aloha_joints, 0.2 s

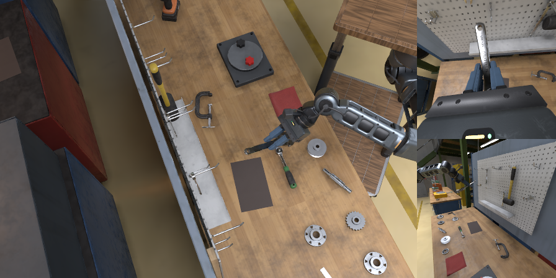R joints -25 108 70 114 106 70 -60, 806 -337 518, 59 -51 -63, -63 -77 4, 21. Torso joints 423. Camera 1337 -249 1795, -34 -20 -92, -41 91 -5
[-0.437, 1.891, 1.217, 1.984, 1.855, 1.215, -1.044, 0.22, 0.423]

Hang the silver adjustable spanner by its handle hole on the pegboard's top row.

[-0.433, 1.853, 1.122, 1.876, 1.849, 1.238, -0.891, 0.00, 0.423]
